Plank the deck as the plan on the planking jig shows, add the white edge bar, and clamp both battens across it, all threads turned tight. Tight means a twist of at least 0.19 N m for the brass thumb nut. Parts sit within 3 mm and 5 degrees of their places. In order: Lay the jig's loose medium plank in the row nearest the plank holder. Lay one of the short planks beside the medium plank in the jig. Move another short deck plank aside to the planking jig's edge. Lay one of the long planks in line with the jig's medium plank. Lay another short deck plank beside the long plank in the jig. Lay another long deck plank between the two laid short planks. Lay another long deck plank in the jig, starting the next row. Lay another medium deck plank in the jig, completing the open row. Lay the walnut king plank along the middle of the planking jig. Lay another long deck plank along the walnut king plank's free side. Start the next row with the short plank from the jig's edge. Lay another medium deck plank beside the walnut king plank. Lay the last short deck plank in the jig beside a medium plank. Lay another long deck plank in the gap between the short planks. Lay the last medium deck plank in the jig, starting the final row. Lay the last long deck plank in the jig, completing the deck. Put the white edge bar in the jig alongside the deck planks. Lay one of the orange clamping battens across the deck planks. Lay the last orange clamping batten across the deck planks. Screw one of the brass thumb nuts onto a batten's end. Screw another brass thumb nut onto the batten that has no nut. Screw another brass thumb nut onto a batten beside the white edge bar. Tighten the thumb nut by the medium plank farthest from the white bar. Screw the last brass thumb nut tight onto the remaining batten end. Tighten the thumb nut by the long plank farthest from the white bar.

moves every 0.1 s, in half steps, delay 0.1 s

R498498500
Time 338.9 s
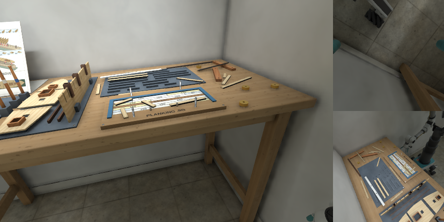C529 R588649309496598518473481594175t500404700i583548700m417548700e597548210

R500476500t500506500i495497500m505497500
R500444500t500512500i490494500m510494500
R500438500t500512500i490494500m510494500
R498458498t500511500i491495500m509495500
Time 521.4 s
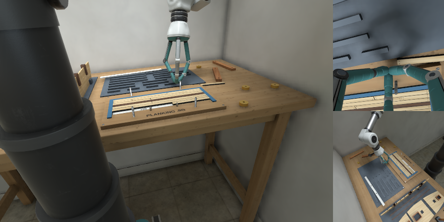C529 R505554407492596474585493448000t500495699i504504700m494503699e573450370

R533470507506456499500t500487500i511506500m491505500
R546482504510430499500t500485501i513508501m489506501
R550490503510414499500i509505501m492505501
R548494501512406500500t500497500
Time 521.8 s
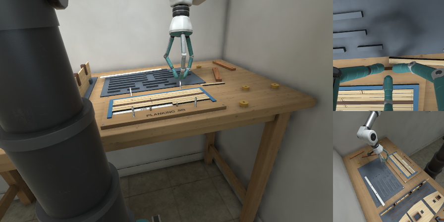C529 R512550408499597476596494474025t500480700i516510700m485508700e575446370

R544496500512406502500
R542498500512404504500
R544498500509404505500t500501500i500499500
R543498498509404507500
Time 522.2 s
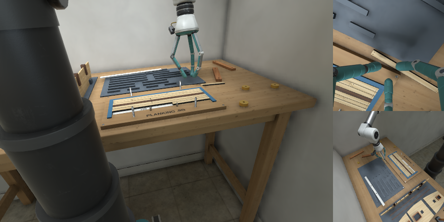C529 R521550410509599486595496531028t500479699i518511700m484510700e578442367

R543496498509406509500t500501500i499499500
R543496498507406509500
R544496500505404511500
R548498503503404510500
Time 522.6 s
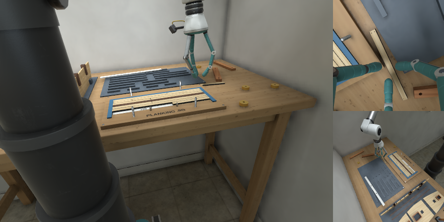C529 R529550410509600496563497578026t500480699i517510700m484510700e584436361

R552498503502404512500
R556500504500408512500
R552506503501422510500
R542514504499440508500
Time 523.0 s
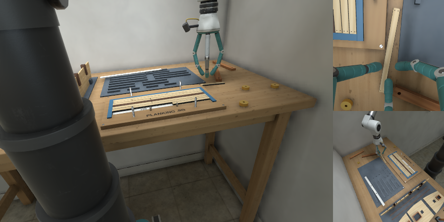C529 R538550412502600500511499599026t500480699i517510700m484510700e588430355

R524512501499464504500
R510506499
hold
hold
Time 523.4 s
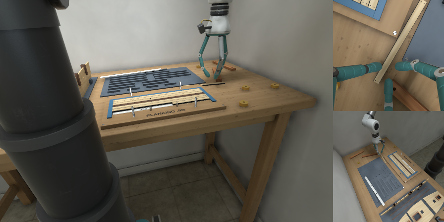C529 R543552412499600500490500599026t500480699i517510700m484510700e589429354

hold
R498506498
R498516498500498500500
R498522498
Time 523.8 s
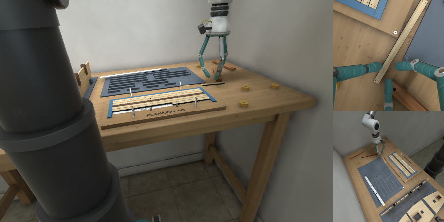C529 R543554412500600500489500599026t500480699i517510700m484510700e589430355

R498524498
R498522498
R496518497
R496512497
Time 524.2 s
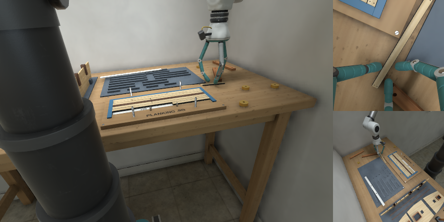C529 R543558412499600500489500599026t500480699i517510700m484510700e588432356

R498508498
hold
hold
Rt500502500i497498500m503499500
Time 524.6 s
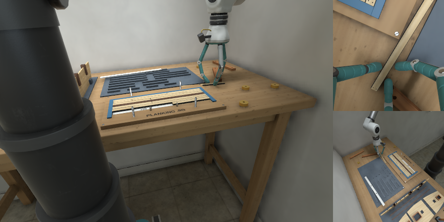C529 R542559412499600500489500599026t500481699i517510700m484509700e587433356

Rt500505500i495497500m504497500
Rm504497500
Rt500505500i495497500m504497500
Rt500499500i495497500m505498500
Rt500499500i495497500m505497500
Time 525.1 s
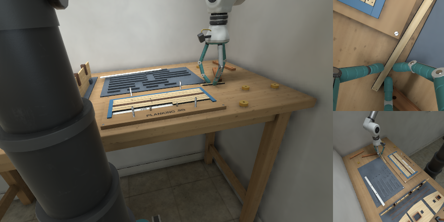C529 R542559412499600500489500599017t500485700i512507700m487507700e587433356

Ri495497500m505497500
Ri495497500m505497500
Ri494497500m505497500
Ri494496499m505496499
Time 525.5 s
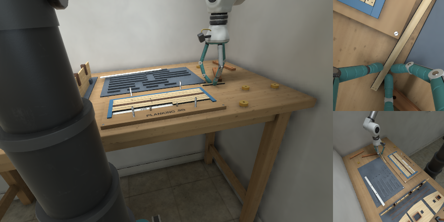C529 R542559413499600500489500599011t500483700i508505700m493505700e587433356

Rt500503499i497498499m502498499
Rt500508497i492495496m508494496
R499498496t500509497i491494496m509494496
R497482494500502500500
R491462491500508500500
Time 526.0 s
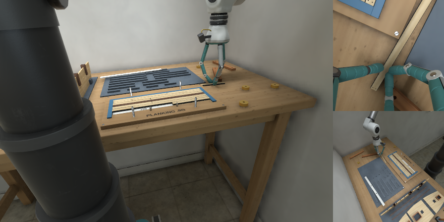C529 R542559412499600500489500599004t500487698i505503699m496503699e587433356

R476438481498526500500t500505499i491495496m509495496
R458422468498548500500t500507498i490494495m510494495
R434430449498572502500t500508498i488493495m512493495
R418448436498590502500t500506498i486494494m514494494
